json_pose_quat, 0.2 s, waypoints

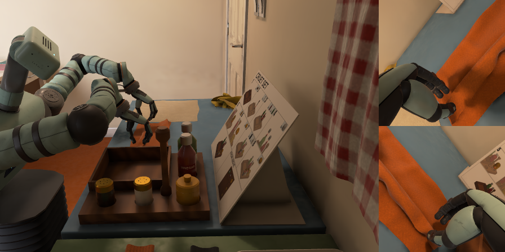R 522 82 40, -3 -1 -100, 100 9 -4, 20, tips 13 23 104, 18 55 105, 3 56 105. L 519 303 40, -4 1 -100, -99 10 4, 18, tips 13 -25 104, 18 -54 105, 3 -57 105. Base. Camera 693 -913 482, 0 93 -37, 100 -1 -2
{"right": {"position": [0.522, 0.082, 0.040], "rotation": [0.008, -0.674, -0.738, 0.016], "gripper": 0.020, "thumb": [0.013, 0.023, 0.104], "index": [0.018, 0.055, 0.105], "middle": [0.003, 0.056, 0.105]}, "left": {"position": [0.519, 0.303, 0.040], "rotation": [0.011, 0.671, -0.741, -0.016], "gripper": 0.018, "thumb": [0.013, -0.025, 0.104], "index": [0.018, -0.054, 0.105], "middle": [0.003, -0.057, 0.105]}, "base": [0.000, 0.000, 0.000]}

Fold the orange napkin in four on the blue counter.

{"right": {"position": [0.531, 0.079, 0.040], "rotation": [-0.005, -0.704, -0.710, -0.005], "gripper": 0.022, "thumb": [0.012, 0.022, 0.105], "index": [0.018, 0.056, 0.105], "middle": [0.003, 0.057, 0.105]}, "left": {"position": [0.526, 0.306, 0.040], "rotation": [-0.003, 0.703, -0.711, 0.002], "gripper": 0.022, "thumb": [0.013, -0.022, 0.104], "index": [0.018, -0.057, 0.105]}}
